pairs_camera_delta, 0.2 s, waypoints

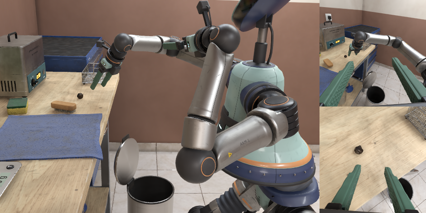R -249 -88 1354, -50 65 58, 58 -25 78, 49. L 59 -187 962, -39 -15 91, 89 -32 33, 80. Camera 1364, 3 -94 -35

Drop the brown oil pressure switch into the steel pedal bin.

R: position x=-31 y=+3 z=-17 rotation rx=+1.0 ry=-2.0 rz=-1.6 | L: position x=+0 y=+0 z=+0 rotation rx=+0.0 ry=+0.1 rz=+0.0
